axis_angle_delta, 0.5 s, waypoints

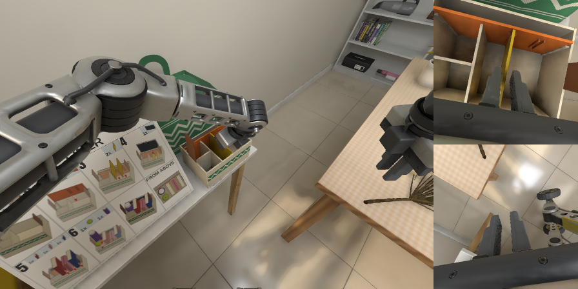R 308 -341 270, -1 -17 -98, -100 5 0, 15. L 516 -22 111, 35 31 -88, 66 -75 0, 14. Base. Head 0 50. Camera 117 0 575, 64 0 -77, 0 -100 0

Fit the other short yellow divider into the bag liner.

right position: 0.0 0.0 0.0
left position: -2.0 3.3 9.9; rotation: -0.01 0.05 -1.00 6.4; gripper: 4.4
base: 0.0 0.0 0.0
